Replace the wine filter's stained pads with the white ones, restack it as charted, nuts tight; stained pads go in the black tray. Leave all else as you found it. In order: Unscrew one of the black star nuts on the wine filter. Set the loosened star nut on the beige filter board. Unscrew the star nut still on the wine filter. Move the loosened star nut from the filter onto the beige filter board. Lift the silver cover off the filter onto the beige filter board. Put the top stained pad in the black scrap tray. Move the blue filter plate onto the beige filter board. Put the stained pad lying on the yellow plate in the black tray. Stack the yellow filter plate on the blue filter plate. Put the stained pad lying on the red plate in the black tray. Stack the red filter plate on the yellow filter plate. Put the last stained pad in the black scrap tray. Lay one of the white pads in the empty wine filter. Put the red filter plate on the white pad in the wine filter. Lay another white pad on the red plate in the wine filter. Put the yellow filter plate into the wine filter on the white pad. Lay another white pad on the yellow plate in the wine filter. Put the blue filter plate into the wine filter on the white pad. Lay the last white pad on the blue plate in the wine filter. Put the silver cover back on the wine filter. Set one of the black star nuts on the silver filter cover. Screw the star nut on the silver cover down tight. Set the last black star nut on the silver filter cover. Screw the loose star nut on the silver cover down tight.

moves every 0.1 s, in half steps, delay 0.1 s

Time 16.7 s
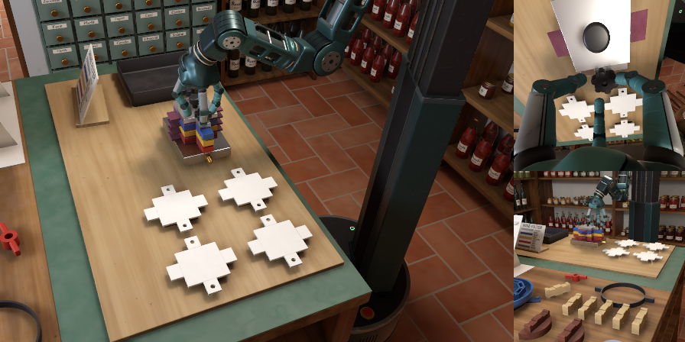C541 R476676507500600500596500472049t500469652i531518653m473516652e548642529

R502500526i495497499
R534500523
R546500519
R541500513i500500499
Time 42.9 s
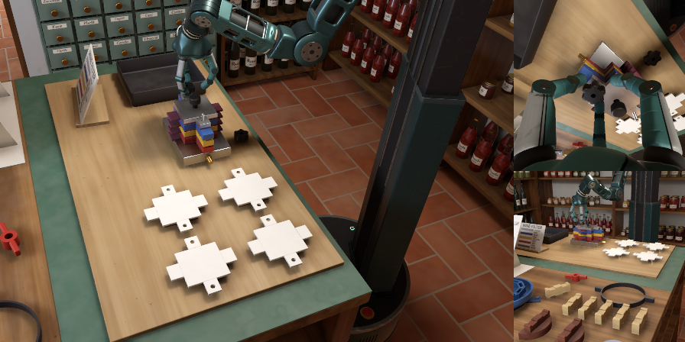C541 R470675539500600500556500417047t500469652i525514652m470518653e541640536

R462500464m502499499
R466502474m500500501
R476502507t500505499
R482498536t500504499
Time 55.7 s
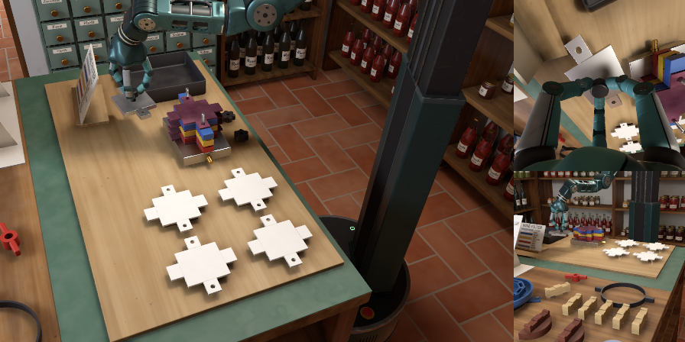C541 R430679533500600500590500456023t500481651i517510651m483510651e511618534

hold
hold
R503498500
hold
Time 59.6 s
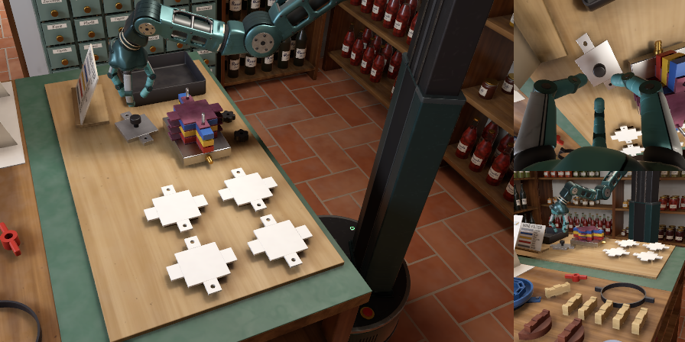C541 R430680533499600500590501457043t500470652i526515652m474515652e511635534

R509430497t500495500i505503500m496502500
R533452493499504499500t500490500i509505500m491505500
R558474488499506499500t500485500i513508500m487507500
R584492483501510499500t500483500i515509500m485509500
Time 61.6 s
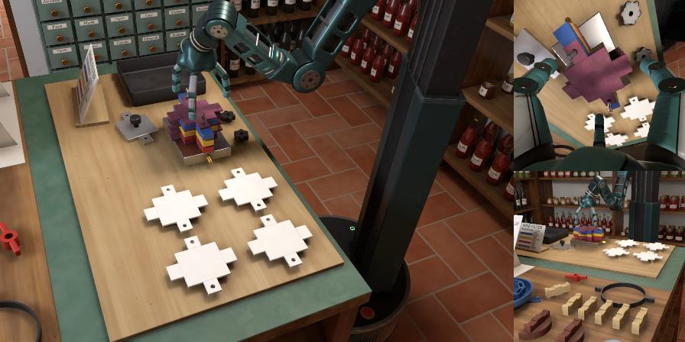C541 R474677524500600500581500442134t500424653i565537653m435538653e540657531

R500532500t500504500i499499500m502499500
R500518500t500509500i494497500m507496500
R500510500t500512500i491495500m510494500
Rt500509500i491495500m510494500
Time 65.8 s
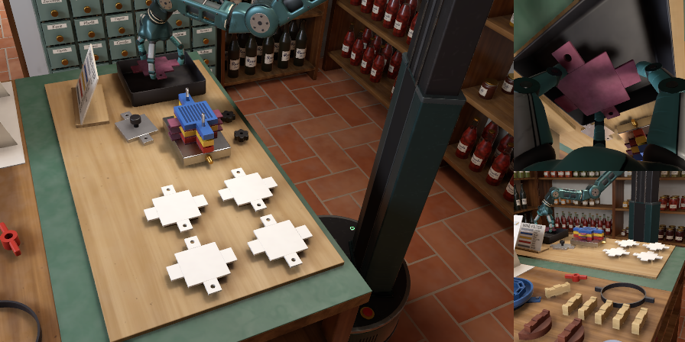C541 R437692593500600500581500442108t500440653i558534653m449529653e515636562

R497532508500502500500m513494500
R497546508m513494500
R499550504t500504500i489494501m510496500
R500544500t500501500i496498500m503499500
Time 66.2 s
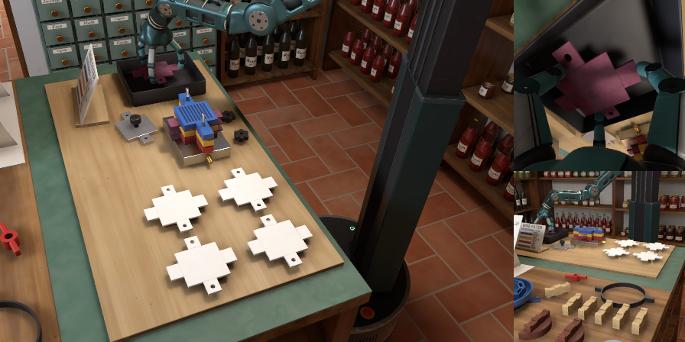C541 R437698594500600500581500441108t500440653i558534653m449529653e513634563

R501532499t500499500i501500500m499500500
R500516500t500499500i501501500m499501500
R500506500t500498500i501501500m499501500
Rt500497500i502501500m498501500
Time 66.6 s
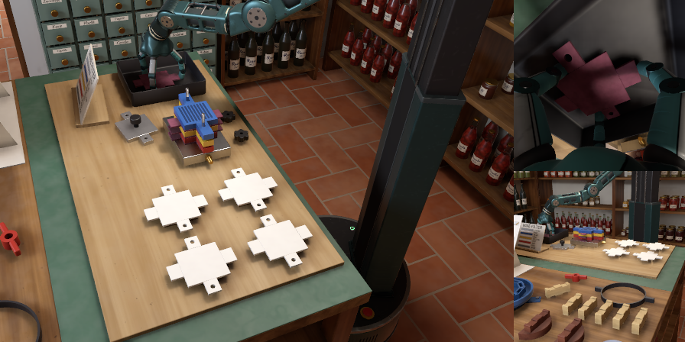C541 R437705594500600500581500441111t500439653i560535652m448530653e512633563

Rt500493500i505503500m494504500
Rt500493500m492505500
Ri502501500
R500494500t500499500i498499500m498501500
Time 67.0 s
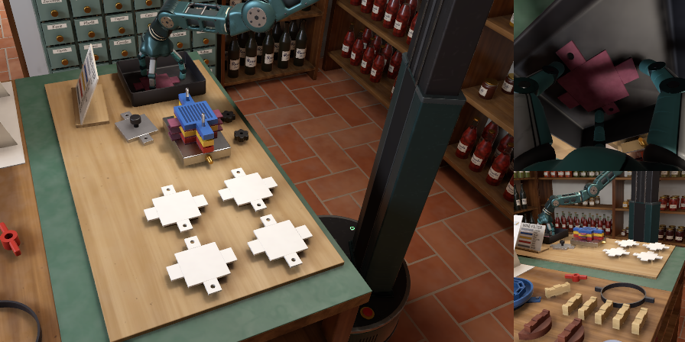C541 R437705594500600500581500441123t500432653i564537653m442533653e512633563

R501472499i497498500
R503448492i496498500
R515432469
R526426447
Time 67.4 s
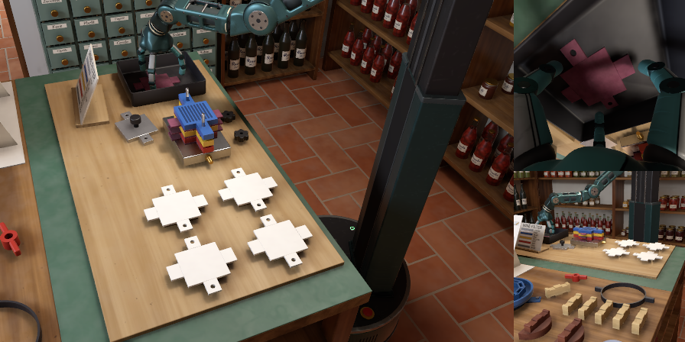C541 R437700593500600500581500441123t500431653i562536653m440535653e514635562

R537436428
R541448419
R543462412
R545468409
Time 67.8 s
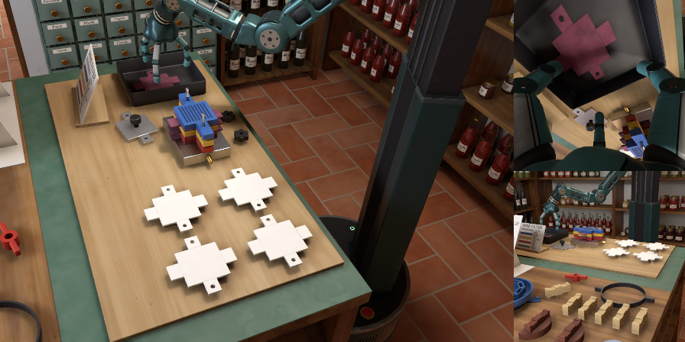C541 R444686579499600500581501441122t500431653i560535652m440535653e521644555

R545474409
R545478406
R545480406
R545482406499498499500
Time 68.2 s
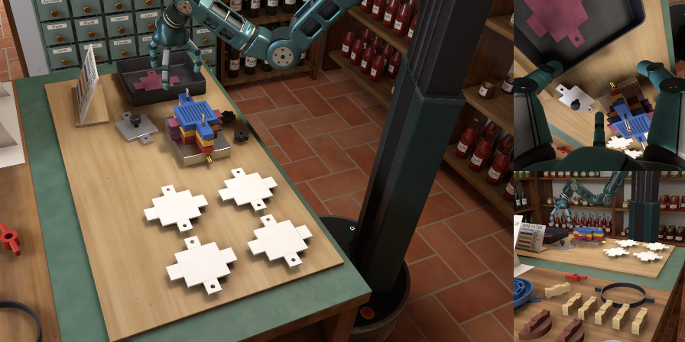C541 R454679560499600500581501441122t500431653i560535652m440535653e528650545

R545484406
R545484406
R545484409
R543484412
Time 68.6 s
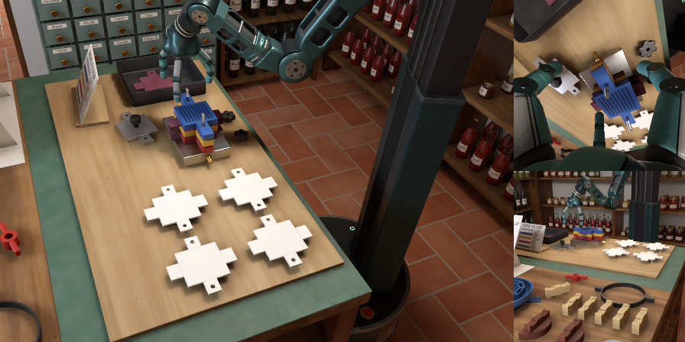C541 R464676540499600500581501442122t500431653i560535652m440535653e534654536

R535484430
R523482452
R510488476
R502496493
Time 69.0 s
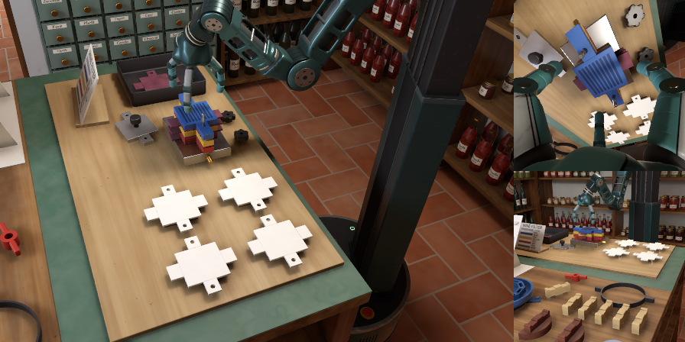C541 R471672524499600500581501442122t500431653i560535652m440535653e536654530

hold
hold
hold
R501518499
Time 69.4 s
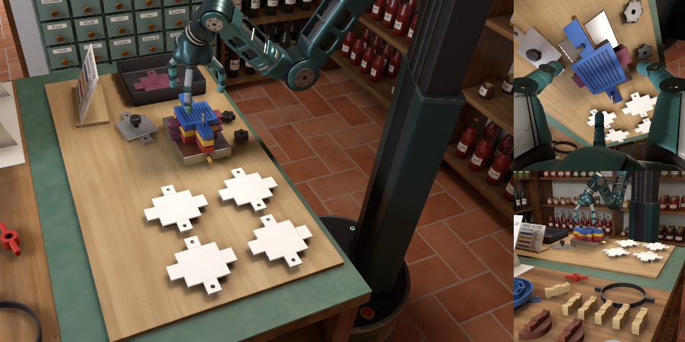C541 R472671523500600500581500442122t500431653i560535652m440535653e536654529

R501538499
R501552501
R501554501t500501500i498499500m501499500
R501548501t500507500i493496500m506496500
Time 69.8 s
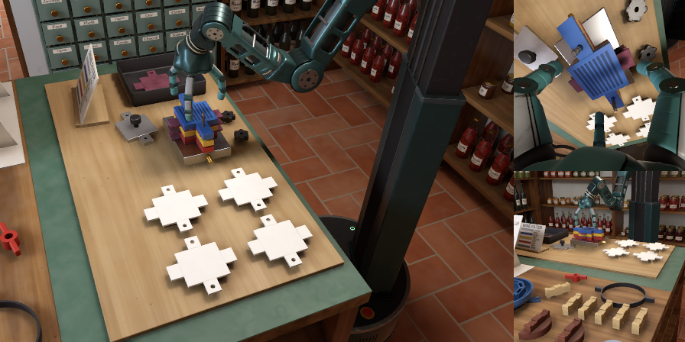C541 R472678523500600500581500442122t500431653i560535652m440535653e539656530

R500536500t500510500i490494500m509495500
R500520500t500509500i490494500m509495500
Rt500507500i490494500m510494500
Rt500494500i499500500m500500499
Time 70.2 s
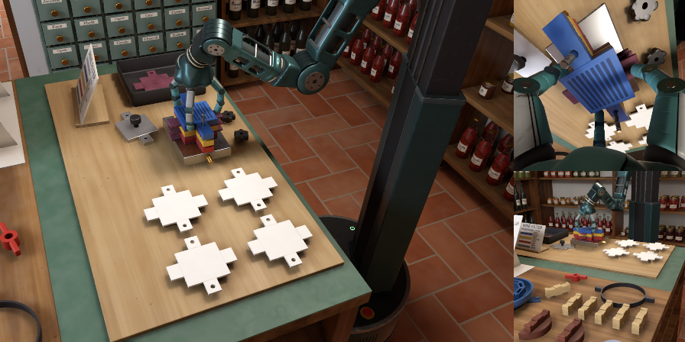C541 R472686523500600500581500442104t500440653i551530652m447530653e543658531

Rt500500501i494496500m508495500
Rt500509500i486492499m516491499
Rt500516500i480488497m523487498
hold
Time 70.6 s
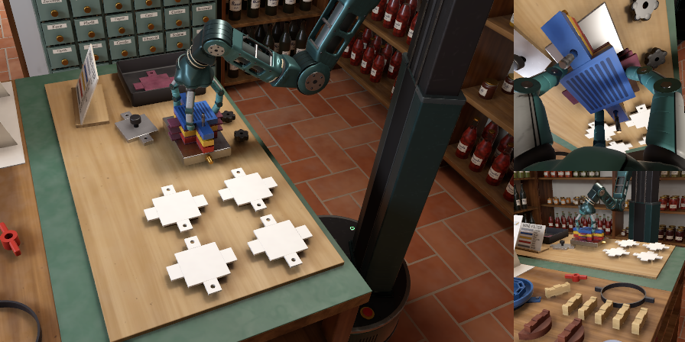C541 R472686523500600500581500442097t500439653i545526653m450529652e543658531

hold
R499474501
R499448501
R499426501
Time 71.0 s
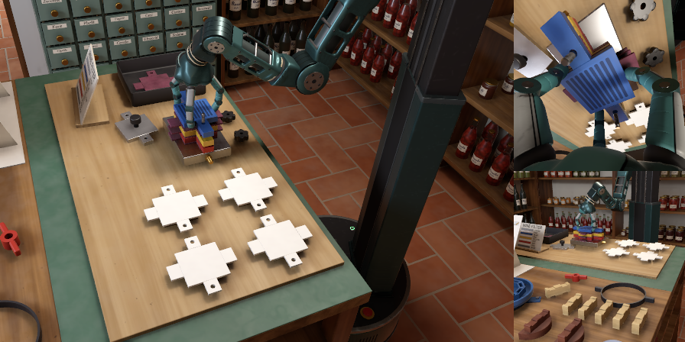C541 R472683523500600500581500442095t500440653i544525652m451528653e542657531

R499422499501498499500
R483438486501492499500
R467462471500484500500
R450486454500476500500
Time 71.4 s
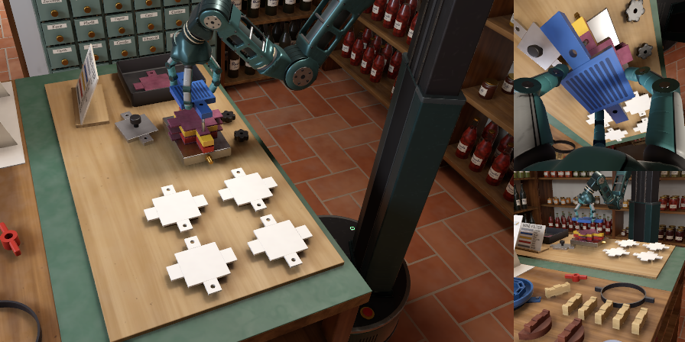C541 R470669521500600500584500445095t500440653i544525652m451528653e534653528

R439504442500470500500
R435520438500466500500
R436532440499468501500
R440544444499470501500
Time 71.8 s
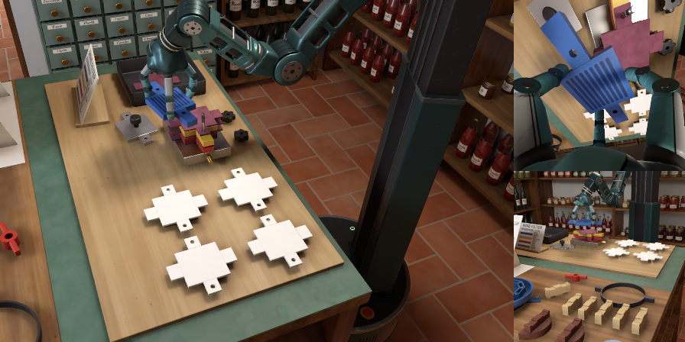C541 R457671510501600501594499465095t500440653i544525652m451528653e527647524

R444556448499472501500
R451568455500476503500
R460578461499480504500
R471584473497484503500
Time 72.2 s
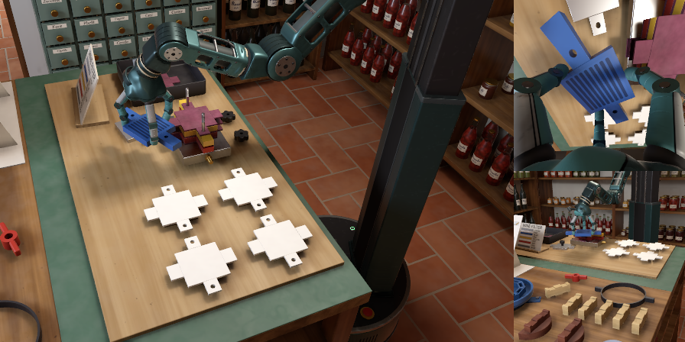C541 R445684499501600501599499484095t500440653i544525652m451528653e522642520

R479584481499490501500
R490572490499494501500
R497552494
R500528500
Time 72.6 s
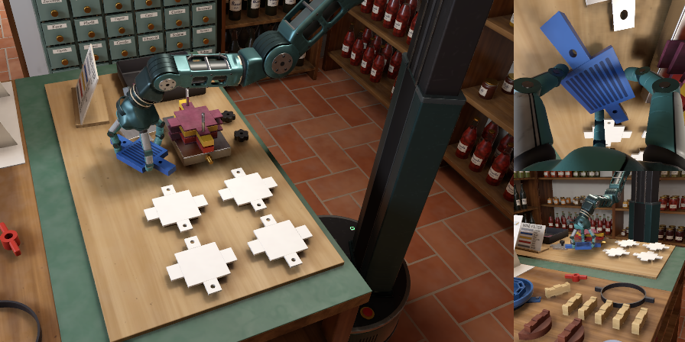C541 R441700495501600501600500491095t500440653i544525652m451528653e520640519

R500508500
hold
Ri484491497m520487497
R500502500t500510500i488494499m515490499
R500512500t500503500i496498500m505497500
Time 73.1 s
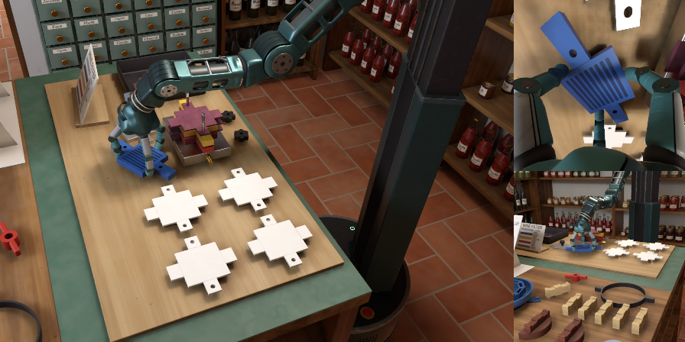C541 R441703495500600500600500491095t500440653i544525652m451528653e520640519

R500520497t500499500i501500500m499500500
R500516497t500499500i501501500
Rt500498500i502501500m499501500
Rt500498500i502501500m498501500
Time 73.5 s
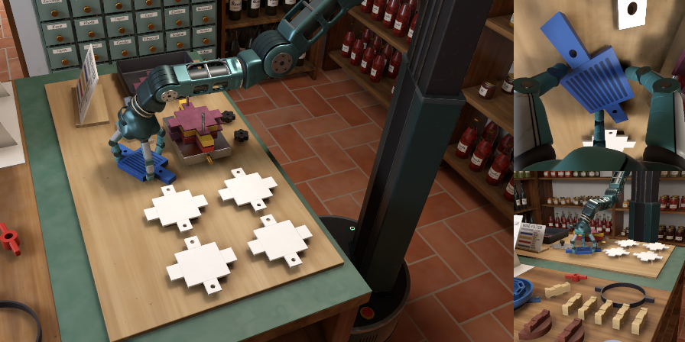C541 R441706495500600500600500491099t500438653i545526653m449529653e519639519

R501500501t500495500i506503500m495503500
Rt500490500i514508500m491505500
Rt500493500
Rt500498500
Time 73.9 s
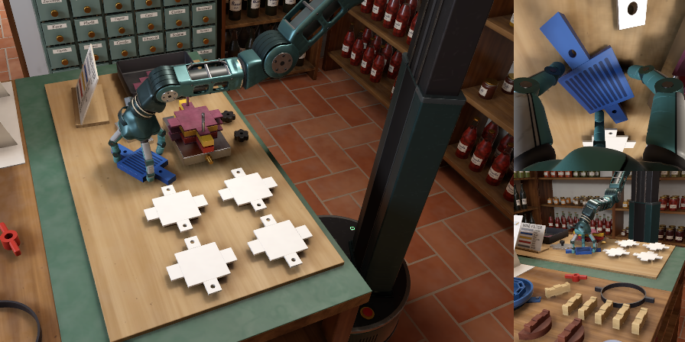C541 R441706495500600500600500491111t500432653i551530653m444532653e520640519

Rt500502499
R500496500
R500470500t500495500i505503500m495503500
R501440501t500494500i506503500
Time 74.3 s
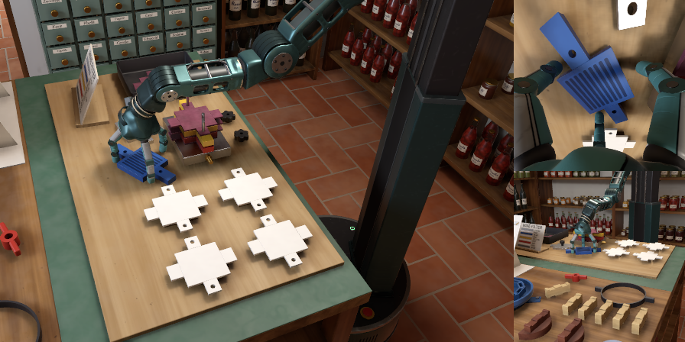C541 R441706495500600500600500491122t500431653i560534653m440535653e520640519

R504414504500502500500
R510400510500506500500
R521400519500510500500
R535408530501516499500
